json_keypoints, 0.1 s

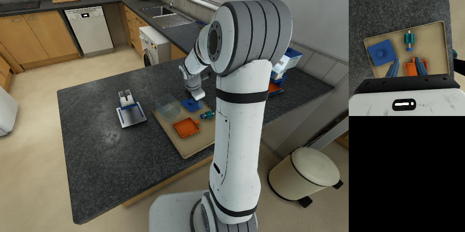R 549 -38 1033, 8 -28 -96, -96 -29 0, 43. Camera 2 141 1568, 66 -7 -74, -11 -99 0
{"arm": {"points": [538.9, -5.2, 1147.9, 578.7, -29.4, 1033.0, 518.8, -47.5, 1033.0]}}

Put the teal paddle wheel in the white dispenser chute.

{"arm": {"points": [538.6, -26.6, 1114.7, 577.1, -52.8, 999.7, 516.4, -67.7, 999.8]}}
